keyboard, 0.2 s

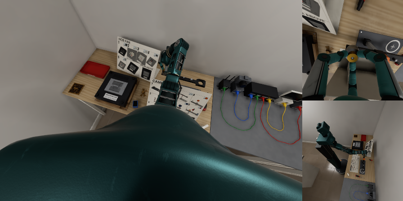R 111 618 542, 1 100 0, 81 -1 -59, 29, tips 0 -23 152, 19 11 152, -20 11 153. Base. Camera 1691, 0 91 41, 100 0 0

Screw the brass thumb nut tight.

> a1 f1 w1 q19 thumb 0 0 -1 index 1 1 -1 middle -1 1 0
